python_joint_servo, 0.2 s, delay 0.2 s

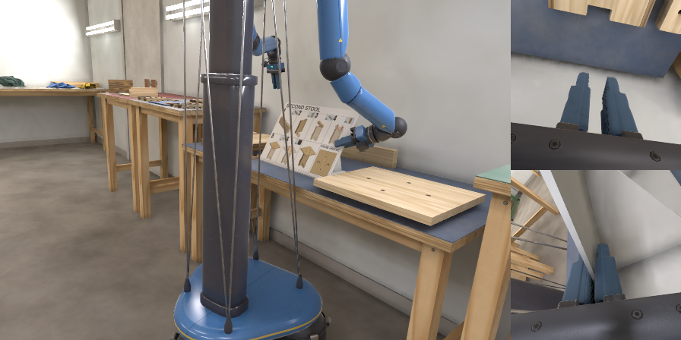R joints 40 1 57 48 -107 77, 309 -201 837, 1 92 -40, 84 -23 -50, 7. L joints 14 40 60 6 -89 -29, 685 345 1028, 20 -5 -98, 26 97 0, 18. Torso joints 822. Base. Camera -1008 -762 1089, 78 57 -26, 60 -80 4
right.servo_j([0.693, 0.020, 1.003, 0.831, -1.860, 1.337])
right.gripper.move(0.007)
left.servo_j([0.247, 0.691, 1.049, 0.101, -1.562, -0.500])
left.gripper.move(0.018)
torso.move(0.822)
base.move(0.000, 0.000, 0.000)

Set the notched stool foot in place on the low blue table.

right.servo_j([0.704, -0.007, 1.035, 0.819, -1.873, 1.329])
right.gripper.move(0.000)
left.servo_j([0.247, 0.690, 1.050, 0.101, -1.562, -0.500])
